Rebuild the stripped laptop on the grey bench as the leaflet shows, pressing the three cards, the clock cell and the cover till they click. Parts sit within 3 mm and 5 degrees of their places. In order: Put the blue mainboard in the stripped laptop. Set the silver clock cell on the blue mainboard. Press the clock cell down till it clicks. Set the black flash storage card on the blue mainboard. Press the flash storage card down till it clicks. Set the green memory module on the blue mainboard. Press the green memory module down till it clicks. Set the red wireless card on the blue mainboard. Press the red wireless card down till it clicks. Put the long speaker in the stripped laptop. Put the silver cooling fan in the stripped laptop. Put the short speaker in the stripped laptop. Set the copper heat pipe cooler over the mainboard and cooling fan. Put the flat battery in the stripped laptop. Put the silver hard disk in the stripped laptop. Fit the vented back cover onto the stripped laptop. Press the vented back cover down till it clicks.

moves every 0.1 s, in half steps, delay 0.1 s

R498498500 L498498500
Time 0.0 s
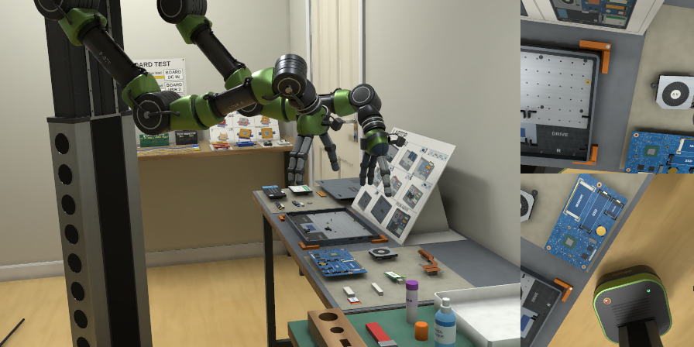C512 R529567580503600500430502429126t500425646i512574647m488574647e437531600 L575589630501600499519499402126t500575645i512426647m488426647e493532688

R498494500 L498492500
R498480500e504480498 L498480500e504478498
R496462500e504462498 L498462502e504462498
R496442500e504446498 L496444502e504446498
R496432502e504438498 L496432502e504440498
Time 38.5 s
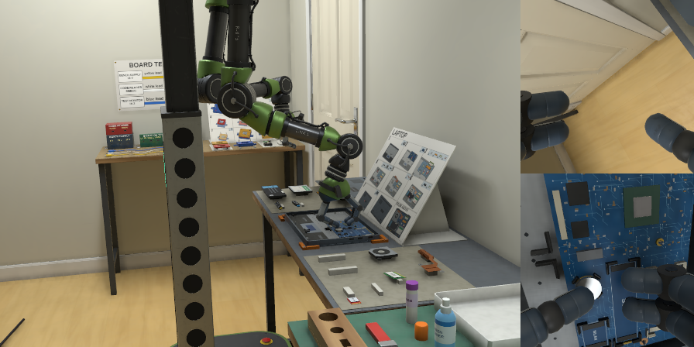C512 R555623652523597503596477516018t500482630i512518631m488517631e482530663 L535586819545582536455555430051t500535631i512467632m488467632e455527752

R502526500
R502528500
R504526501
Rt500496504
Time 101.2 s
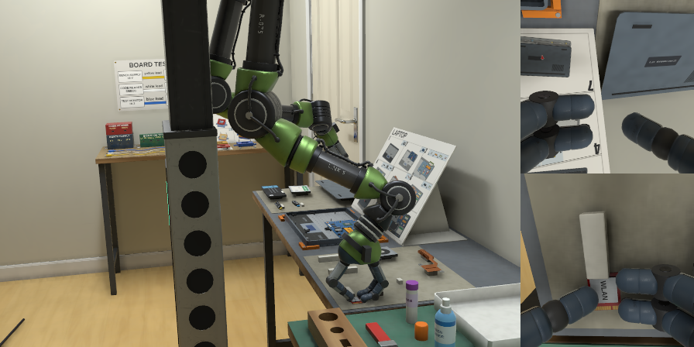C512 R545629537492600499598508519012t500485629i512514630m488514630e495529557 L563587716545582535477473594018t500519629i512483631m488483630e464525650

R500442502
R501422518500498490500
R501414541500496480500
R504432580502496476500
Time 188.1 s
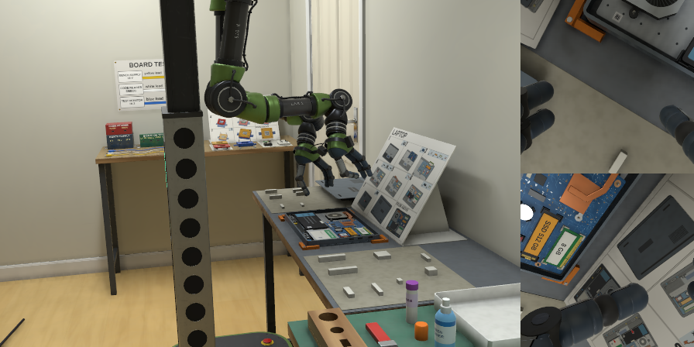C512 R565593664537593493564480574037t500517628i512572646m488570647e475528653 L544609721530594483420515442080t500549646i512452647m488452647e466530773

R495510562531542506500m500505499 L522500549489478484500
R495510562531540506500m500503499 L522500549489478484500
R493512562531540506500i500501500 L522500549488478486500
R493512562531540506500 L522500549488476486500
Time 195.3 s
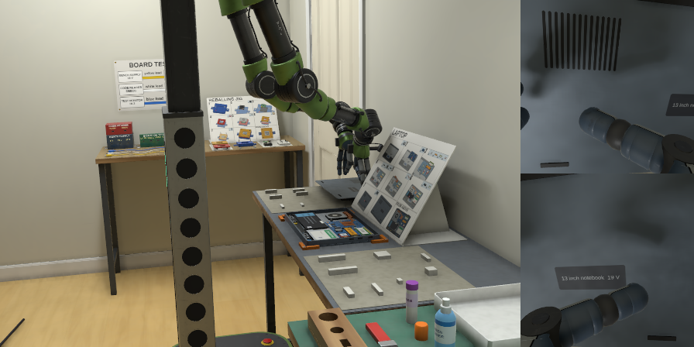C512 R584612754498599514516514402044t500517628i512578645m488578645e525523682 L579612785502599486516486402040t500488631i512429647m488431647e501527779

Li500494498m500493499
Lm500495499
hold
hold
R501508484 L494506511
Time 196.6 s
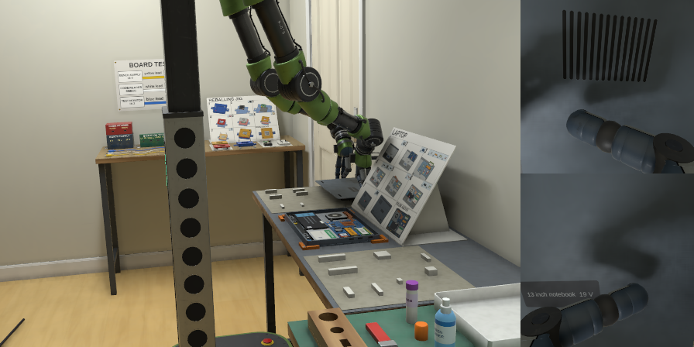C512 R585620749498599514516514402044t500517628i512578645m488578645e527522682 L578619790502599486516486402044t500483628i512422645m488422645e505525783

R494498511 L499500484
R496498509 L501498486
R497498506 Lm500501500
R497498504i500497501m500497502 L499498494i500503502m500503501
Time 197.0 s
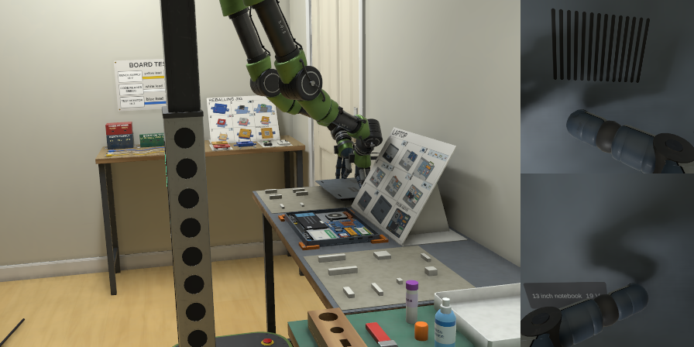C512 R585620750498599513516514402046t500517628i512581644m488580643e528521683 L578620788502599487516486402047t500483628i512420643m488419644e505525782

Ri500494503m500495504 Li500506504m500506502
Ri500491504m500492505 Li500508505m500509503
Ri500489505m500489506 Li500511506m500511504
Ri500486505m500486505 Li500514506m500513505
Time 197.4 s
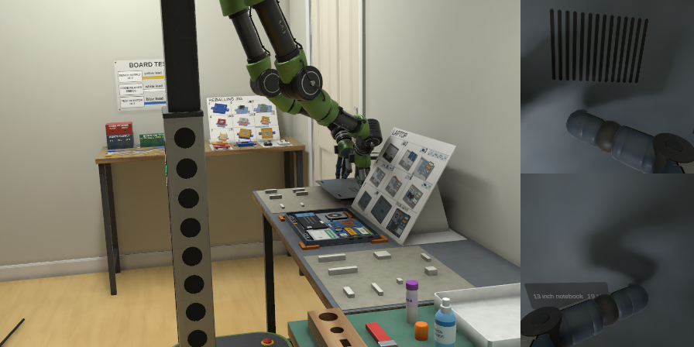C512 R585620750498599513516513402046t500517628i512581644m488581644e528521684 L579620788502599487516487402046t500483628i512419644m488420644e505525782

hold
R497496504 L497498493498500500500
R495484505 L495486493i500500499m500500501
R489472506 L489474494i500495496
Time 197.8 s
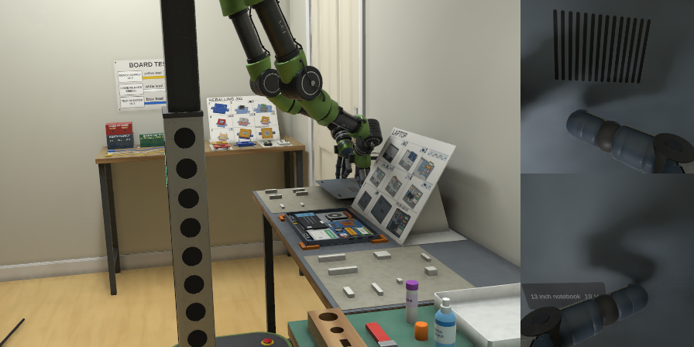C512 R585620750498599513516513402044t500517628i512578645m488578645e528521684 L578620788502599487516487402045t500483628i512421645m488422644e505525782

R470462507 L472464495i500494495m500502502
R447460502 L449462493i500500498m500509505
R418468495 L417472487m500513507
R391480486 L392482480m500514507
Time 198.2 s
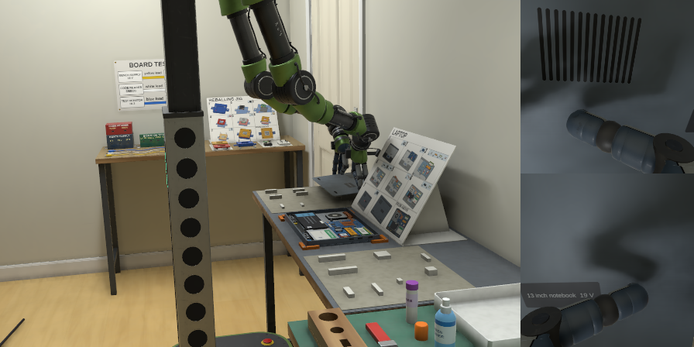C512 R580615751498599513516513402040t500517628i512574646m488574647e523524681 L574615788502599486516486402052t500483628i512414639m488414641e499527780

R373490481 L373490474
R366494477 L365494469
R366494467 L366496457
R373494452 L374498442i500501500
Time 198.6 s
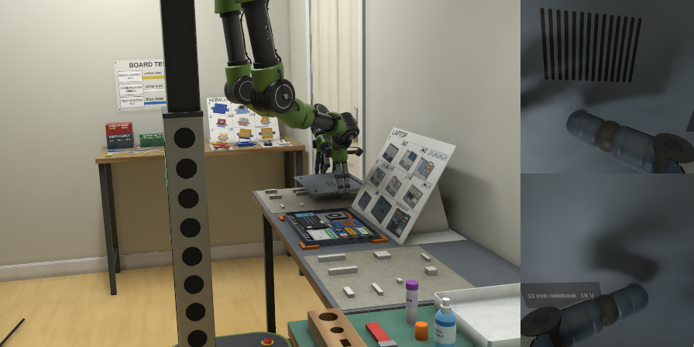C512 R562614748498599513516513402040t500517628i512574646m488574647e507529671 L555613786503599486516486402051t500483628i512415639m488415642e482530772

R398494424 L400498414
R427496399 L429498391i500501499
R461496379 L461498371
R485498369 L485498361
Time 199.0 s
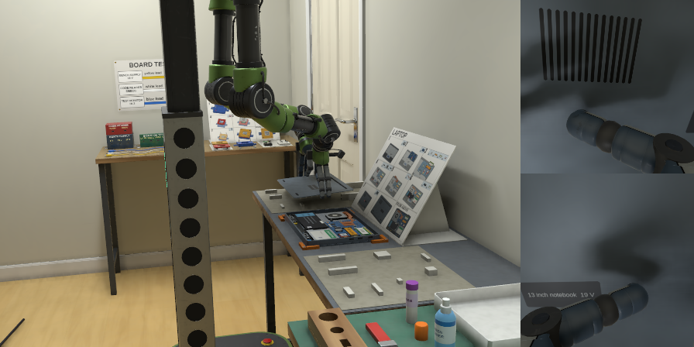C512 R546613736498599513516513402040t500517628i512574646m488574647e492531658 L540613774502599487516487402051t500483628i512414638m488415642e465530764

R498498365 L498498357
R505498365 L504498356
R507498363 L506498355i500501500
R507498363 L508498355i500501499
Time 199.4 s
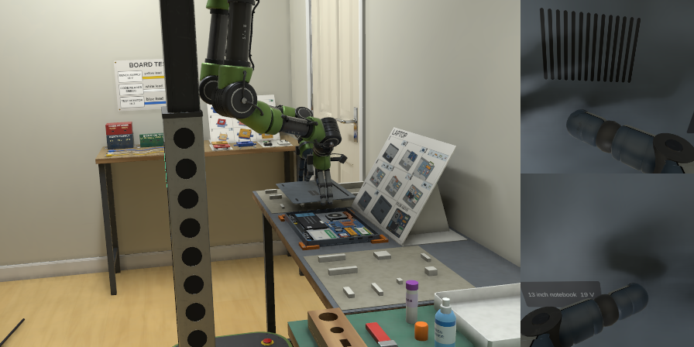C512 R546613714498599514516514402040t500517628i512574646m488574647e480529652 L540613752502599488516487402051t500483628i512414638m488415642e457529766

R505498363 L506498355
R505498363 L508498355i500502500
R505500363 L509498353i500503501
R507500361 L511498354i500504501
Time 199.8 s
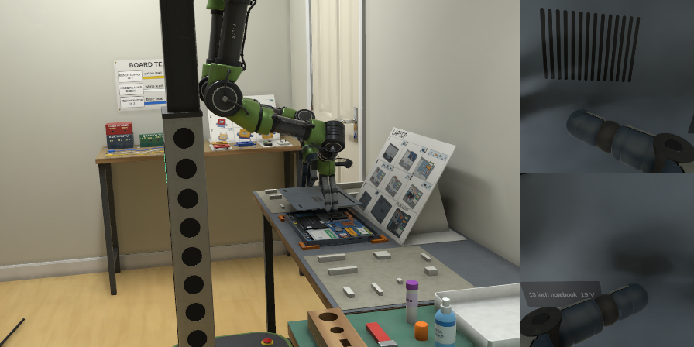C512 R547613693498599514516515402040t500517628i512574646m488574647e472528656 L541614731502599488516488402051t500483628i512415637m488415642e458529772

R505502361 L509498353i500504501
R505502361 L511498354i500504501
R505502363 L509498353
R505504365 L508500355i500504501
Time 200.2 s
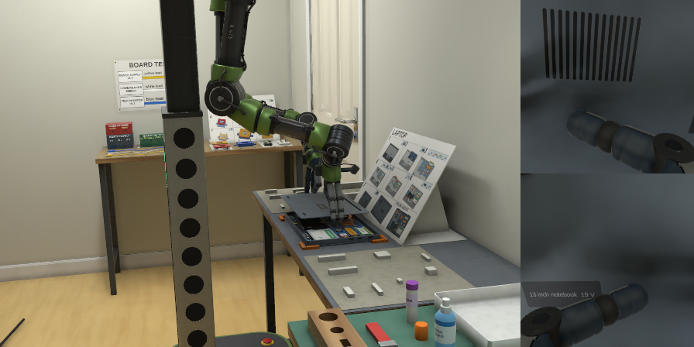C512 R548614671498599514516514402040t500517628i512574646m488574647e474528664 L542614709502599488516487402049t500483628i512418638m488416643e467530774

R503504374 L509500363
R503508387i500508497m500507497 L505506383i500504501
R501518417 L503516417
R499528449 L501526451i500502500
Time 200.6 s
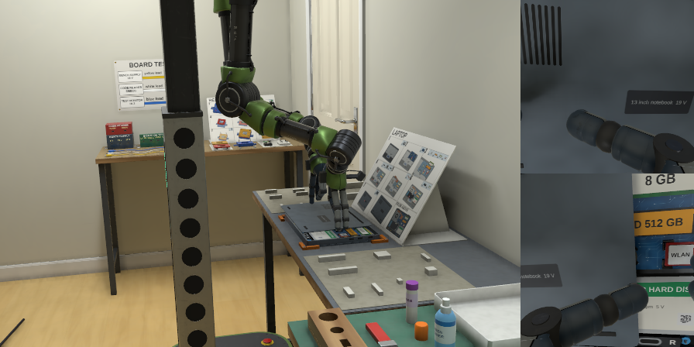C512 R549615652498599515516515402038t500517628i512572647m488573647e482530667 L543615688502599487516487402041t500483628i512422639m488427648e478531767

R498524477 L498524479
hold
R498504498
L498502502
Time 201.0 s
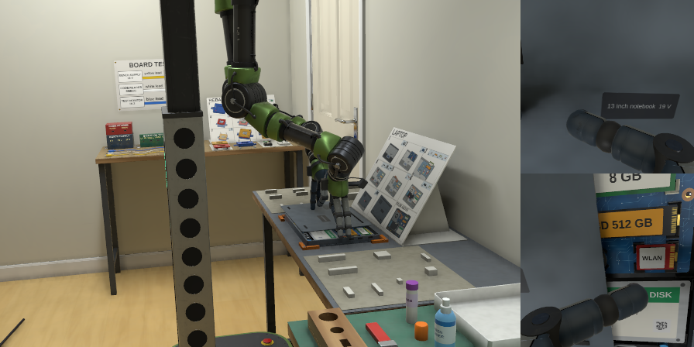C512 R549618647498599514516514402043t500517628i512578645m488578645e487530665 L543618684502599487516486402041t500483628i512424639m488426648e482530763

hold
hold
R499484506 L496490511
R499472516 L495482526
R497470540 L492480553
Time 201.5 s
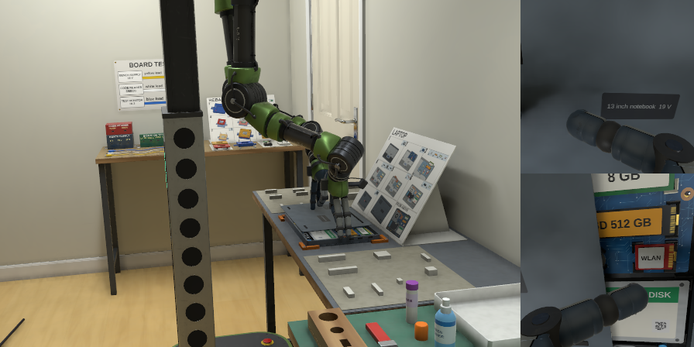C512 R549618647498599514516514402043t500517628i512578645m488578645e487530665 L543618684502599487516487402041t500483628i512424639m488427648e482530763

R495480562 L492486576
R493490582 L491492594500498500500
R494496586500498500500 L490498596
R494500576 L491502582
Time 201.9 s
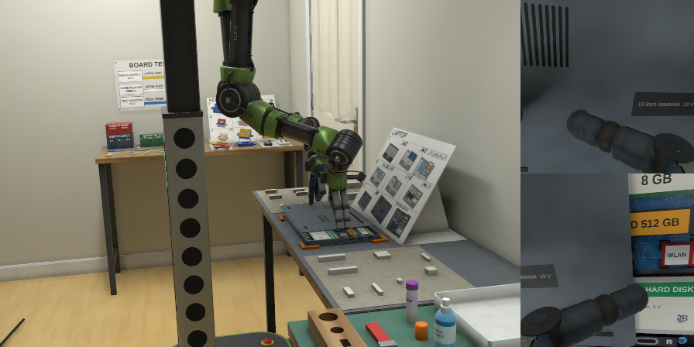C512 R549615655497599513516514402043t500517628i512578645m488578645e482530666 L543615694502599486516486402040t500483628i512424639m488427648e476531769

R496506556 L493506560
R496506534 L497506536
hold
hold
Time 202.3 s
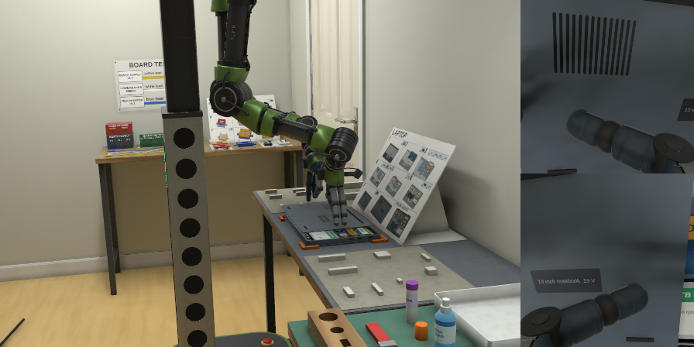C512 R549615665497599513517513402043t500517628i512578645m488578645e478529666 L542616705502599486517486402040t500483628i512424639m488427648e470530772

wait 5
L498500502
hold
hold
hold
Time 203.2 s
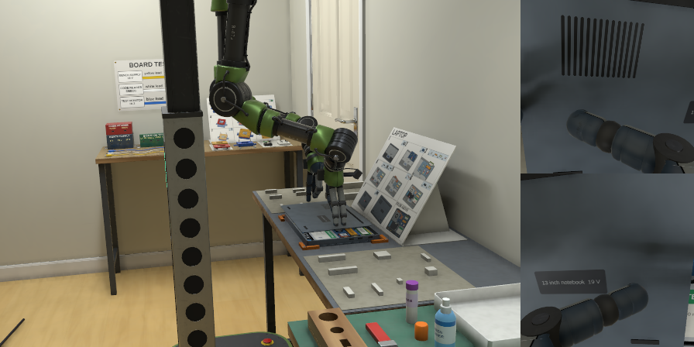C512 R549615666497599514517514402043t500517628i512578645m488578645e477529666 L542616706502599486517486402040t500483628i512424639m488427648e470530772

Li500507507m500494497
hold
Li500508506
Li500503504
Li500499502
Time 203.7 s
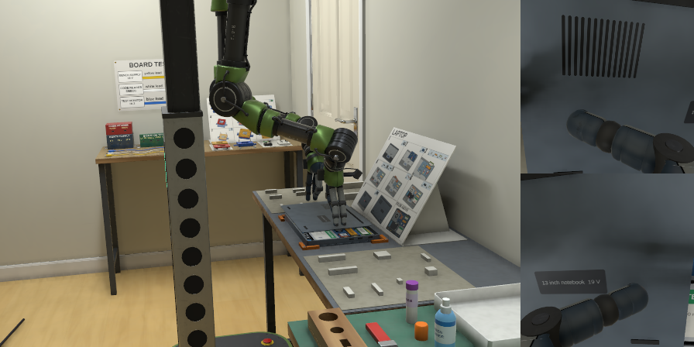C512 R549615666497599514517514402043t500517628i512578645m488578645e477529666 L542616706502599486517486402040t500483628i512430645m488422645e470530772

Li500497501
Li500494499
Li500493499
Li500495499
Li500498499
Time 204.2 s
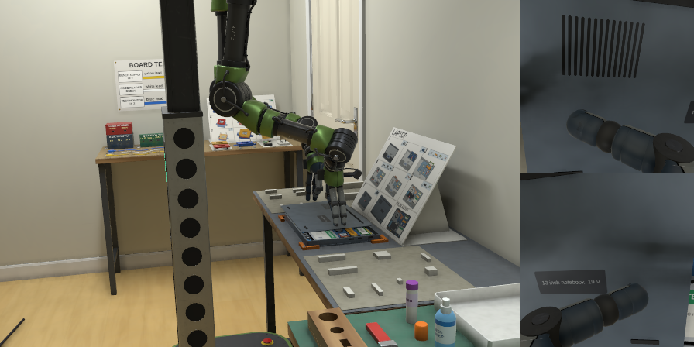C512 R549615666497599514517514402043t500517628i512578645m488578645e477529666 L542616706502599486517486402044t500483628i512422645m488421645e470530772

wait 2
R500506498 L499506504
R503514496 L499514506
R503522496 L499522504
R500524498 L500524502
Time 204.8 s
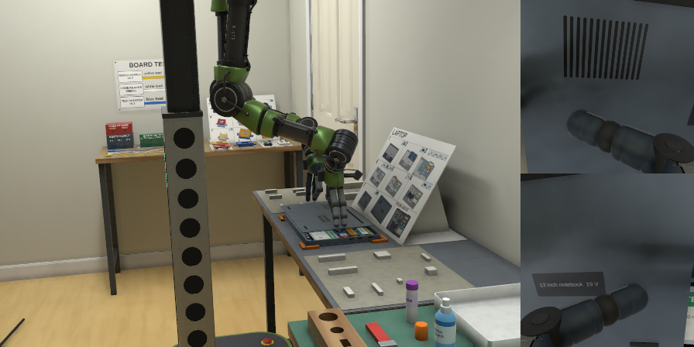C512 R549617665497599514517514402043t500517628i512578645m488578645e478529666 L542618706502599486517486402044t500483628i512422645m488421645e470530772

R500520500 L500520500
R500516500 L498516500
R500510502 L498510500
R497504506 L499504496
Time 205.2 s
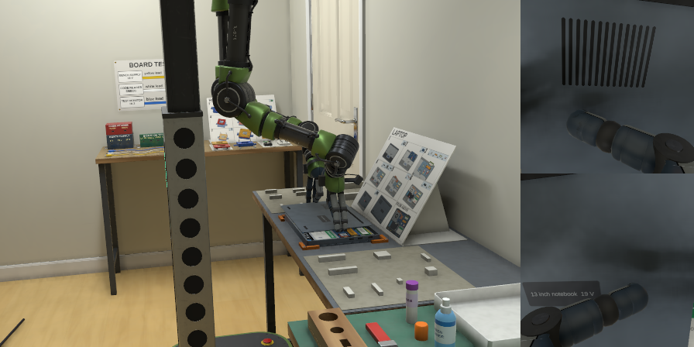C512 R549620665497599514517514402043t500517628i512578645m488578645e480529665 L542621706502599486517486402044t500483628i512422645m488421645e471531771

R496500511 L500502490
R495498515 L501500486
hold
R497500508 Lm500502500
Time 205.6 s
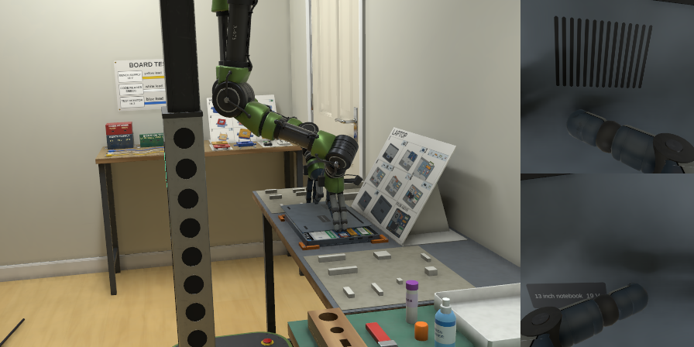C512 R549620667498599513517514402045t500517628i512579644m488579644e479529665 L542621705502599487517486402046t500483628i512420644m488420644e472531771

Ri500497502m500497501 L501498496i500503502m500502500
Ri500495503m500495502 Li500506503m500503500
Ri500492504m500492504 Li500509504m500506502
Ri500490505m500490505 Li500511504m500508503
Ri500488505m500488505 Li500513505m500510505
hold
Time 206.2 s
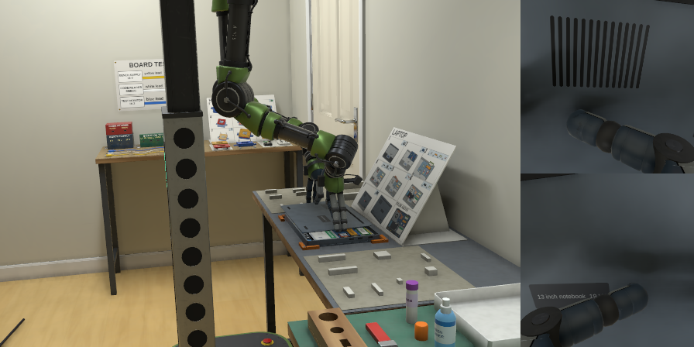C512 R549620667498599513517513402045t500517628i512580645m488580644e479529665 L542622705502599487517487402045t500483628i512421644m488421644e473531771

R495498503 L501496496
R496492501 L501488492
R496484497 L503480486
R497480485 L503476472
R498480469 L506478458
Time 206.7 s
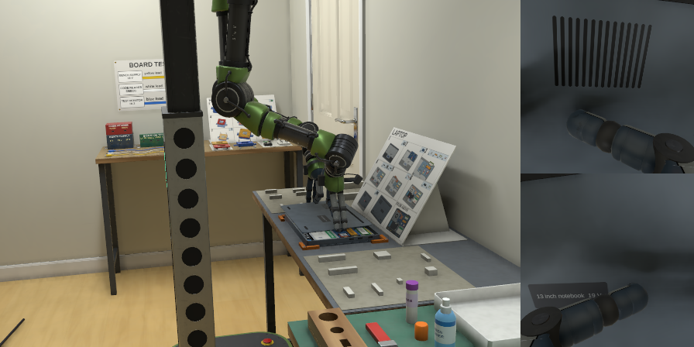C512 R549620666498599513517513402044t500517628i512578645m488578645e479529665 L542621705502599487517487402044t500483628i512422645m488422645e472531771

R500486453502500500500 L507484442i500500501m500501500
R501494439 L509490430
R505498430i500507497m500507497 L505496430i500494497m500496498
R505500428 L507498428i500498498m500497499
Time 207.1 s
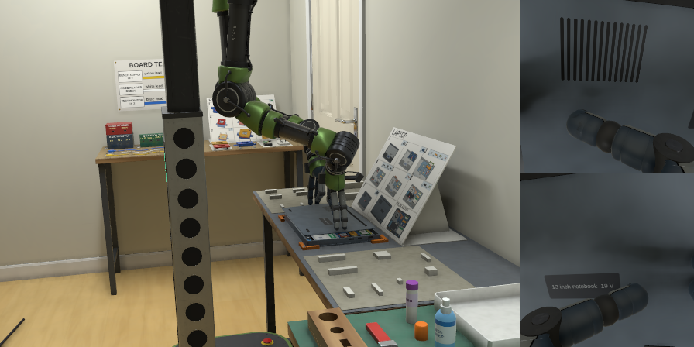C512 R549617660498599514517514402035t500517628i512570649m488570648e481529666 L543618697502599487517487402043t500483628i512423646m488424646e476531769

R504500436 L506500436
R504502446500502500500 L506502448498502500500i500501500
R500502465 L502502466
Lm500502501
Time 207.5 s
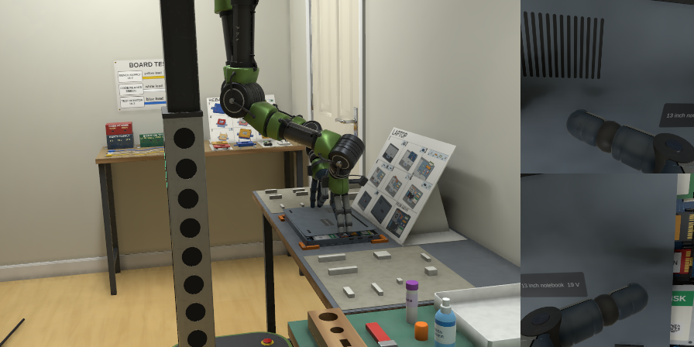C512 R550617650498599514516515402043t500517628i512578645m488578645e486530665 L544618687502599487517487402045t500483628i512421644m488420644e481530764

Li500503502m500503502
Lm500505502
Li500505503m500507503
Li500506503m500507502
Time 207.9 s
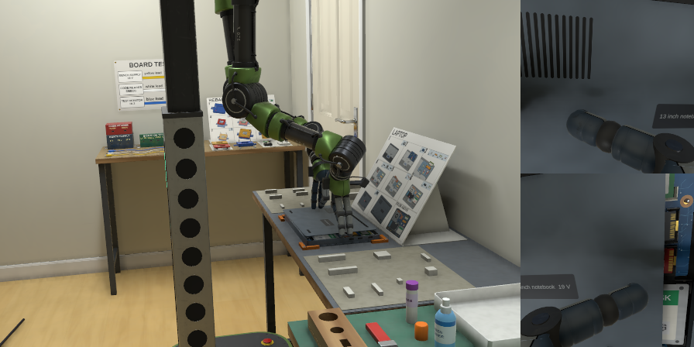C512 R550618647498599514516515402043t500517628i512578645m488578645e488530664 L545618685502599487516486402045t500483628i512421645m488421645e483530763

L498498502
L497494508
L492490519
L490490535498498500500i500496498m500492498
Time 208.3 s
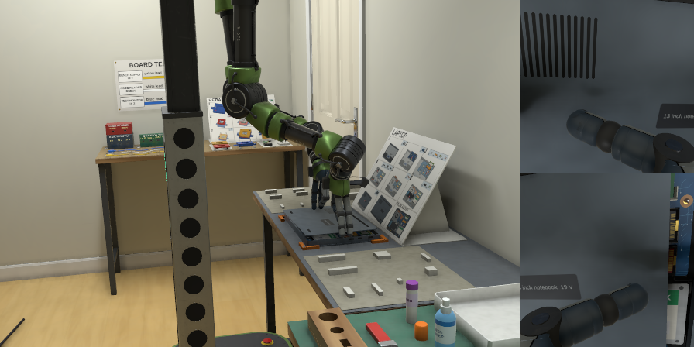C512 R550618647498599514516514402043t500517628i512578645m488578645e487530665 L545618685502599487516486402041t500483628i512424646m488426646e482530763

L485494550i500492495m500492498
L484500552500496500500i500494497m500496499
L485504546i500499499m500501500
L489506528i500502501m500502500
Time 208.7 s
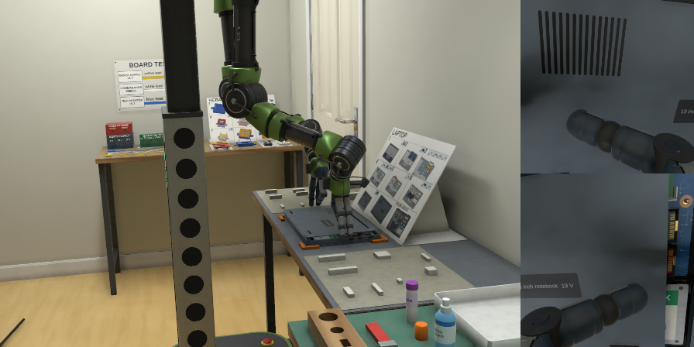C512 R550618647498599514516514402043t500517628i512578645m488578645e487530665 L543617691502599486517486402046t500483628i512420644m488419644e478531767

L495504515m500501500
L497502506
hold
hold
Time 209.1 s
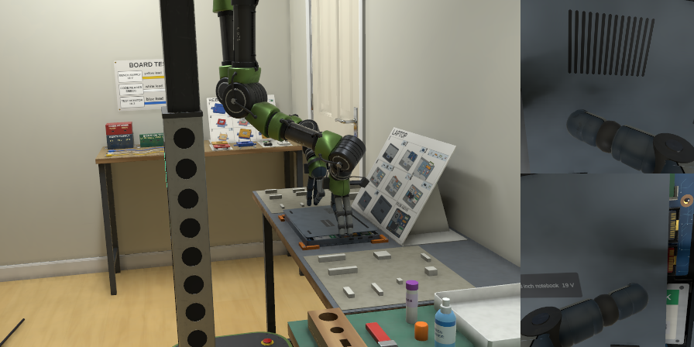C512 R550618648498599514516514402043t500517628i512578645m488578645e487530665 L542618694502599486518486403045t500483628i512421644m488422645e476531769

R496500489 L522498504500502498500
R494502479 L542500504
R494508477 L550508505
R497514481 L540516501500502500500
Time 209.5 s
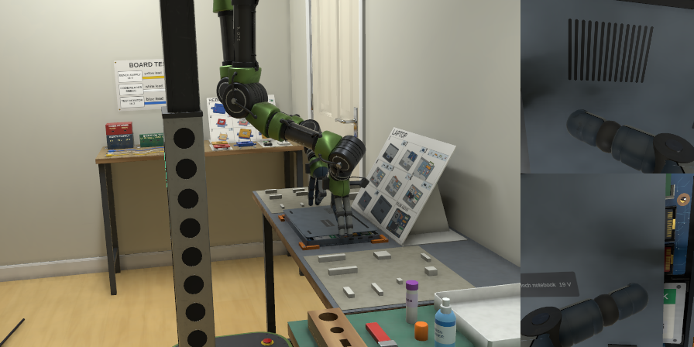C512 R550618646498599514516514402043t500517628i512578645m488578645e488530664 L544618695503599486517486402044t500483628i512421645m488421645e477531768

R498520491 L525516496
R498520498 L514512488
R498516500 L505506485
R496508501 L501502482
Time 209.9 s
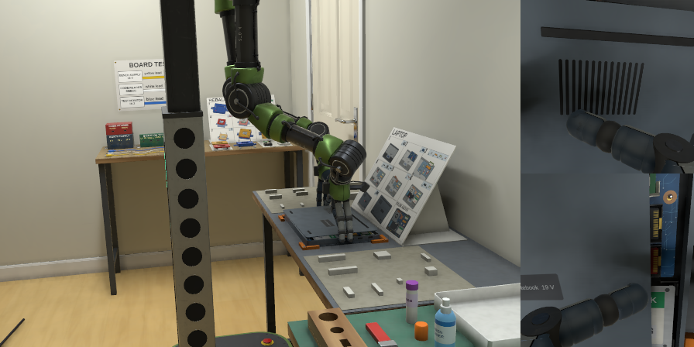C512 R550621644498599514516515402043t500517628i512578645m488578645e490530663 L550620694502599486516486402044t500483628i512421645m488421645e482530764

L502500480
R498500502 L502498480
L502498480m500501500
L502498480
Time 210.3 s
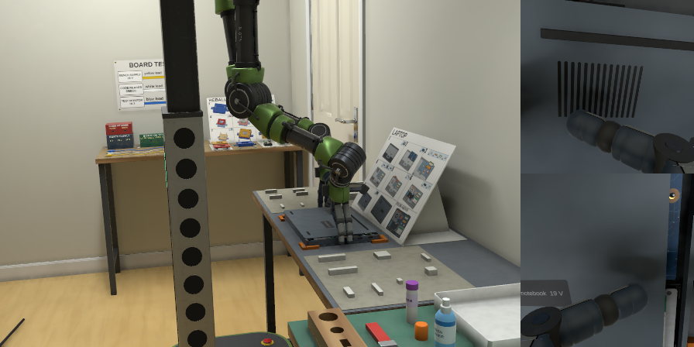C512 R550622644498599514516514402043t500517628i512578645m488578645e490531663 L551621691503599487516486402045t500483628i512421645m488421645e484530762

L502498480
L502498480
hold
Lm500502502
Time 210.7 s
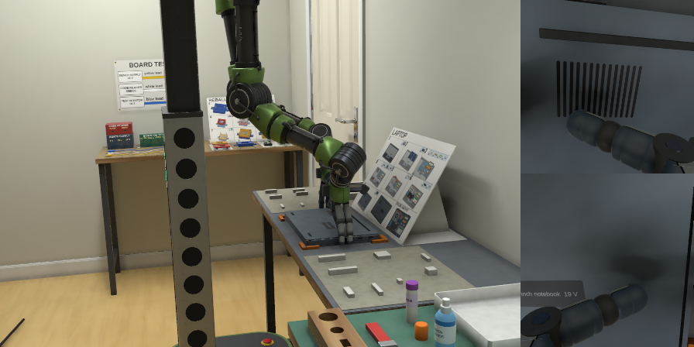C512 R550622644498599514516514402043t500517628i512578645m488578645e490531663 L551621688502599487516486402045t500483628i512421644m488421644e486530761

Li500505503m500505503
Li500508504m500509505
Li500511505m500512505
Li500514506m500513505
